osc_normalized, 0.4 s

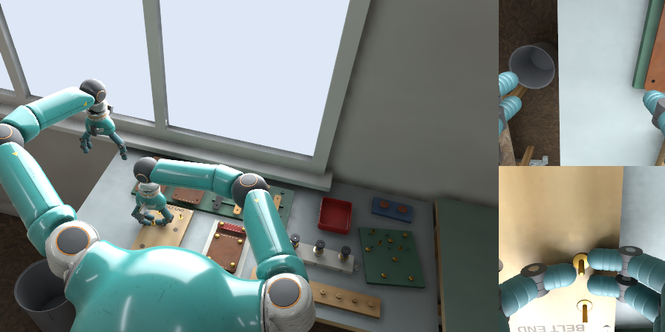R 410 205 18, 0 -1 -100, 1 100 -1, 8, tips 0 -13 129, 12 12 130, -12 11 130. L 553 416 132, 0 1 -100, -1 -100 -1, 107, tips 0 63 146, 12 -62 146, -12 -62 146. Base. Camera -372 -207 1158, 69 12 -71, 23 -97 7

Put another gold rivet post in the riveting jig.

[0.000, 0.000, 0.000, 0.000, 0.000, 0.000, 0.77, 0.000, -0.022, 0.007, 0.000, 0.016, 0.001, 0.000, 0.022, 0.007, 0.000, 0.000, 0.000, 0.000, 0.000, 0.000, -0.71, 0.000, 0.000, 0.000, 0.000, 0.000, 0.000, 0.000, 0.000, 0.000, 0.000, 0.000, 0.000]
